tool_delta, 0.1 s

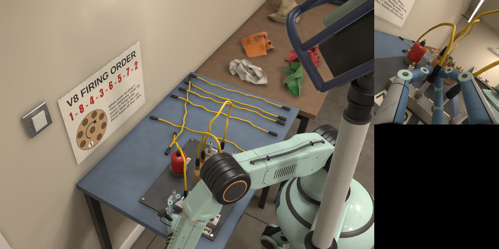R 11 979 689, 20 -10 97, 97 -11 -21, 7, tips 0 -16 146, 6 7 142, -4 8 140. Base. Camera 1904, 1 69 73, 100 -1 0

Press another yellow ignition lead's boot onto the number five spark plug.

R501501500500500500498t500525485i481485484m512488489 B500500500
